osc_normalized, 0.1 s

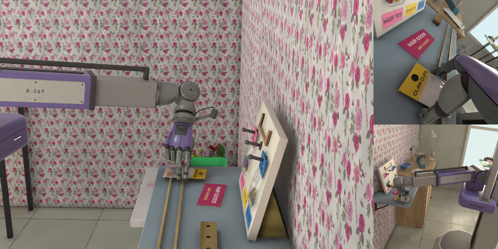R 615 211 17, 0 -2 -100, 4 -100 2, 82, tips 15 -1 122, 24 96 122, 7 96 123, -9 31 78, -18 32 70. Base. Camera 905 -1092 552, -20 94 -28, 98 21 0

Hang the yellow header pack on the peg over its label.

[0.000, 0.000, 0.000, 0.000, 0.000, 0.000, -0.71, 0.000, 0.016, 0.003, -0.006, -0.012, -0.001, -0.006, -0.014, 0.000, 0.000, 0.000, 0.000, 0.000, 0.000, 0.000, 0.000, 0.000, 0.000]
